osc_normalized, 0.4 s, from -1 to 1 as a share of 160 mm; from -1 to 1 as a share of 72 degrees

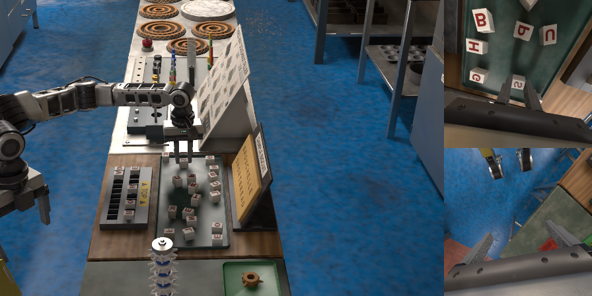R 404 -3 230, 0 0 -100, 0 100 0, 110. L 249 653 32, 0 1 -100, -68 -73 -1, 25. Base. Camera 1329 -547 1020, -53 68 -51, 78 62 2

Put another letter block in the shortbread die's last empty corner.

[0.000, 0.000, 0.000, 0.000, 0.000, 0.000, -1.00, -0.005, -0.004, 0.162, 0.000, 0.001, -0.007, 1.00, 0.000, 0.000, 0.000]
